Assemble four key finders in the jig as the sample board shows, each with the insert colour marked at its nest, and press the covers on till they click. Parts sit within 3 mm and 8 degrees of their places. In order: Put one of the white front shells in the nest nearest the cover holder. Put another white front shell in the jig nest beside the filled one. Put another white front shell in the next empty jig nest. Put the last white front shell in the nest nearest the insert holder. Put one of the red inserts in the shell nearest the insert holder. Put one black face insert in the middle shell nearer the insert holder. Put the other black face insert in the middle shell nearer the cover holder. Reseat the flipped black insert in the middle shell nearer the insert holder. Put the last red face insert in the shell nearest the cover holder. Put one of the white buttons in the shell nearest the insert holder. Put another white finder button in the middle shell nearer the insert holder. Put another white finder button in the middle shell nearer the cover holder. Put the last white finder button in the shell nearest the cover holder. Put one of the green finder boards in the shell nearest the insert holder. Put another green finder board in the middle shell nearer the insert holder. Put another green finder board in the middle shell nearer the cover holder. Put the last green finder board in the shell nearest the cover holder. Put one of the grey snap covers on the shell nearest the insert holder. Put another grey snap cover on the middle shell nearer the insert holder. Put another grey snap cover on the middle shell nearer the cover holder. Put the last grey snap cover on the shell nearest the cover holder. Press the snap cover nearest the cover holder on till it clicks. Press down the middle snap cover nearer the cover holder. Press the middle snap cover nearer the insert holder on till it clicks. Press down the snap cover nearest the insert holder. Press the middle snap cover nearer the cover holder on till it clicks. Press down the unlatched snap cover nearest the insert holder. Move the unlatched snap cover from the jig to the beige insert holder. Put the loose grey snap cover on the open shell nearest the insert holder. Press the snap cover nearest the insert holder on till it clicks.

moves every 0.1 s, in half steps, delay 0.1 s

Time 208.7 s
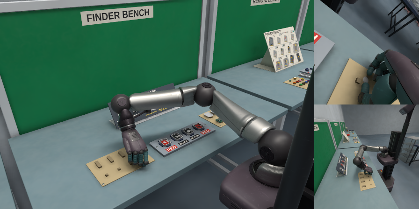C527 R480656433496600497554500416007t517531605i518563607m506543574r490540566l479539559e548608482

Ri500496501m500500501
Rt500502501
hold
Rt500499499i500498499m500500499r500500499
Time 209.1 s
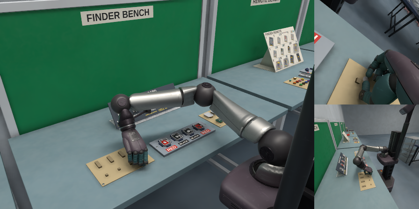C527 R480656433496600497554500416001t517535607i518559608m506543574r490540567l479539559e548608482

Rt501501498i501496498m500500497r500500497l500501498
Rl501500497
Rt500502499m500500497r500500497l501500497
Rt500503499m500500497r500500497l501500498
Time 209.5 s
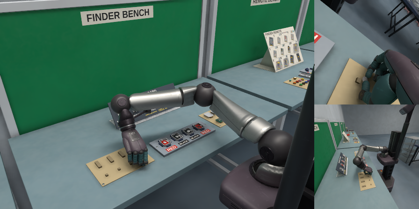C527 R480656433496600497554500416001t518534606i519557607m507543572r490540564l479539557e548608482

Ri500497499m500500497r500500497l500500498
Rm500500497r500500497l500500498
Rm500500497l500501498
R502496500
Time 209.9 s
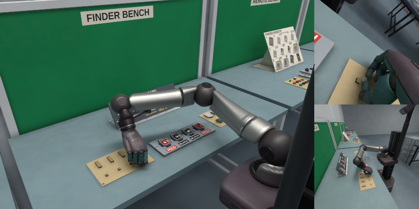C527 R480656433496600497554500416001t518534606i519557607m507543568r490540560l479539554e548608482

R502492500m500501498r500501499l500501499
R502486498
R502482498
R502484498r499501499
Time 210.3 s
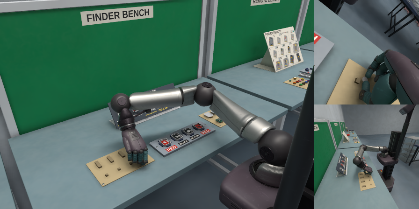C527 R480655433496600497554500416001t518534606i519557607m507544566r490541559l479541553e548607482

hold
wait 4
R504498501
hold
R506496501
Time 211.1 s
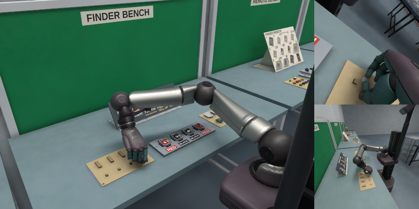C527 R480654433496600497554500416001t518534606i519557607m507544566r490541559l478541553e548606481

hold
hold
R502498500
hold
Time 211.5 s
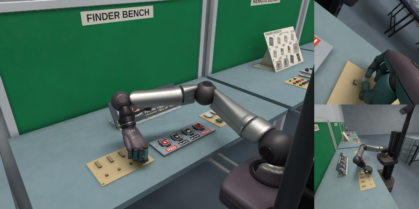C527 R480653433496600497554500416001t518534606i519557607m507544566r490541559l478541553e548606482

hold
R507486505500506498500
R518474513501512496500i500498499e517492509
R541460535501518494500m500500501e547486524
R564454555501524494500t500502499r500500501l500500501e575482536
R589458577501526492500e604480545
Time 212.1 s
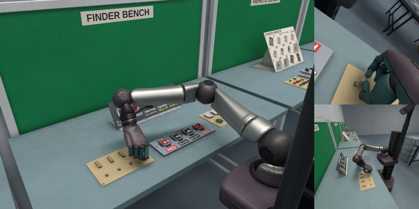C527 R482651435497600498550499413001t518534606i519557608m507544566r490541559l478541553e551605483

R603464591501528492500m500500501e620480545
R612474599499526492500e633484541
R616478601501528492500e634490535
R618484601499528492500m500500501
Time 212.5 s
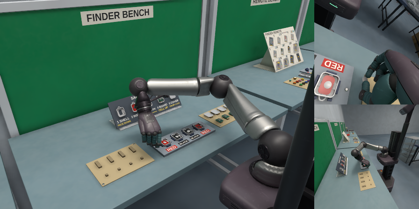C527 R496645448501600498536498407001t518534606i519557608m507544567r490541560l478541554e568602490

R618490601502528490500e636476513
R619496604502528490500r500500501e634464501
R619498604502526490500e627464492
R617502603501526492500e620462482
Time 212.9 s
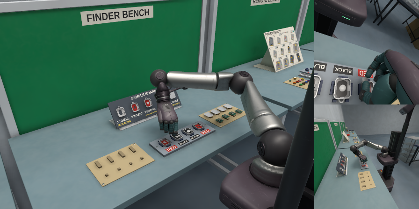C527 R515643464505600498522497402001t518534606i519557608m507544568r490541560l478541554e590599493

R616508601501526492500e609462477
R610514596501528492500
R602520587502528490500e581472474
R580524569501526492500e556472476
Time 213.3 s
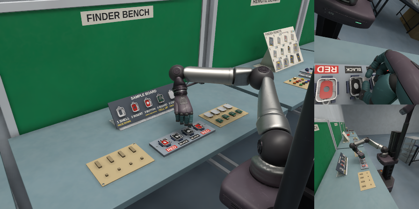C527 R533644480509600498507497400001t518534606i519557608m507544568r490541560l478541554e608593490

R555524547501522492500e535476481
R530518525
hold
hold
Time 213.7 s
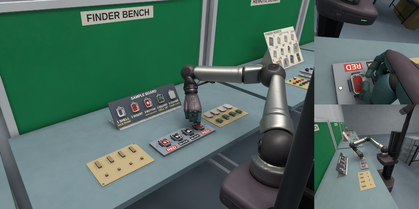C527 R544648489512599496494497400001t518534606i519557608m507544568r490541560l478541554e616590486

R502500500
hold
hold
R498508498
R497516495500502500500
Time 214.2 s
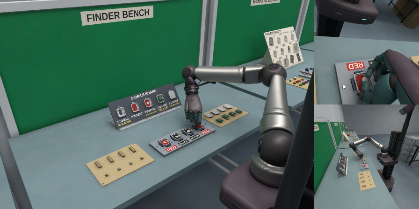C527 R544648490513599497494497400001t518534606i519557608m507544568r490541560l478541554e617590486

R497522495
R499518496
R500514498
hold
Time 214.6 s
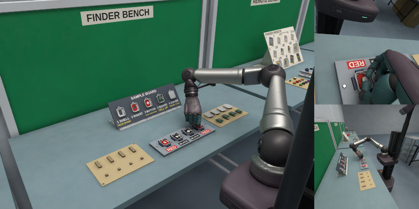C527 R544651489513599496493497400001t518534606i519557608m507544568r490541560l478541554e616591487

hold
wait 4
R498500498
hold
hold
